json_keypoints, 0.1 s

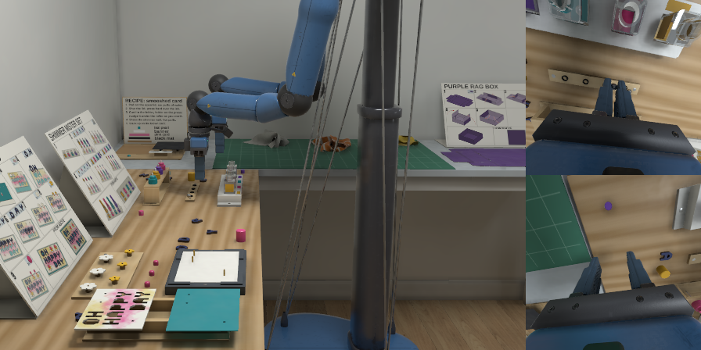R 383 -294 90, 0 0 -100, 0 100 0, 45. L 427 24 68, 0 0 -100, -1 100 0, 10. Base. Camera 250 1959 536, -1 -97 -23, -100 1 1
{"right": {"points": [383.4, -294.1, 210.3, 383.1, -326.6, 90.3, 382.9, -261.5, 90.3]}, "left": {"points": [426.2, 23.6, 188.1, 426.4, 39.0, 68.2, 426.8, 8.6, 68.1]}, "base": [0.0, 0.0, 0.000]}

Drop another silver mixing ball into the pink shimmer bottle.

{"right": {"points": [382.7, -293.9, 210.7, 382.6, -326.4, 90.7, 382.3, -261.4, 90.7]}, "left": {"points": [380.1, 21.7, 215.9, 380.1, 35.8, 95.9, 380.4, 8.1, 95.8]}, "base": [-0.1, -0.1, 0.000]}
